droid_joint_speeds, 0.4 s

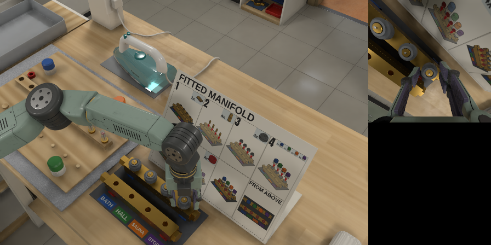R joints 18 109 94 62 71 95 -123, 639 -484 66, 1 0 -100, 69 -73 1, 45. Torso joints 618. Base. Camera 260 -825 981, 48 43 -76, 65 -76 -1

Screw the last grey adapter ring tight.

[0.01, 0.00, 0.00, -0.02, 0.00, 0.01, 0.00, 0.80, 0.000, 0.000, 0.000, 0.000]
